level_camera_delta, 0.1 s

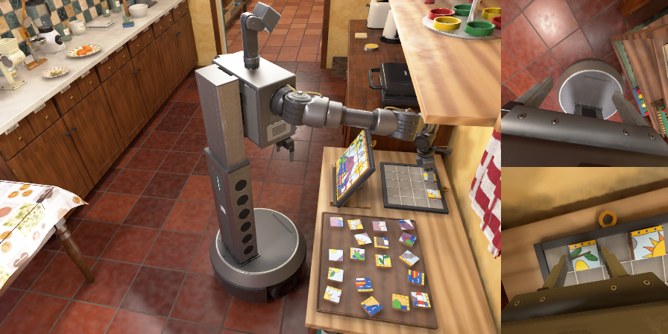R 731 1071 1205, 31 95 -6, -22 1 -98, 60. L 107 1183 1566, 0 100 0, 55 0 -84, 110. Base. Camera 1826, -5 63 78, 100 7 0

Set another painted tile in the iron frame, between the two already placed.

R499496499500500500500 L500500500 B500500500
